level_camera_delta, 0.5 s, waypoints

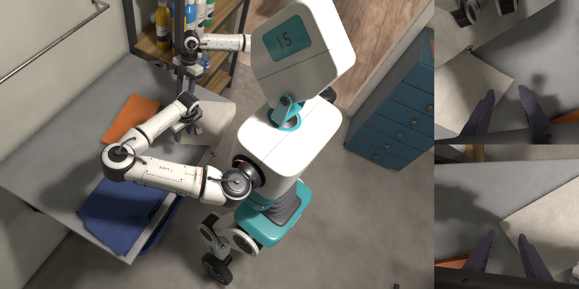R -28 978 892, -6 97 -22, 78 -9 -62, 49. L -23 978 682, -5 98 19, -74 8 -66, 49. Base. Camera 1201, 10 83 55, 99 -12 0

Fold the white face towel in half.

R501537504500500501500 L504538496500500499500 B500500500
